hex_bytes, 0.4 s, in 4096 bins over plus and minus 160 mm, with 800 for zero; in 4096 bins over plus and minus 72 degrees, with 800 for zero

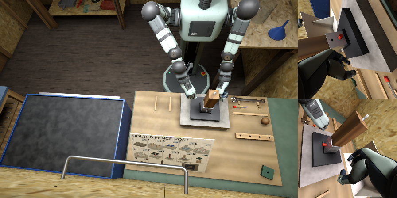R 148 909 401, 0 100 0, 56 0 -83, 20, tips 14 17 90, 14 62 92, 5 36 62, -8 34 56. L 372 994 406, 51 72 -47, 77 -14 62, 13, tips 13 -22 104, 13 -57 105, 6 -36 62, -8 -34 55. Base. Camera 1136, -8 92 39, 100 9 0

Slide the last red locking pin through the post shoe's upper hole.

801803800800800800C1780080080080080080080080080080080080076990F95172C87D67AD93800800800800800800800800800800800800800800800
